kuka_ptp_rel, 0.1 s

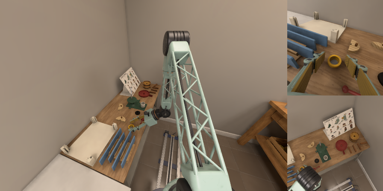R joints 19 54 135 98 56 -11, 625 87 861, 29 77 -57, 93 -36 0, 80. Torso joints 155. Base. Head -20 36. Camera 62 180 1601, 76 -28 -58, -34 -94 0

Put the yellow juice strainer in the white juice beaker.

GRIP(40.5)
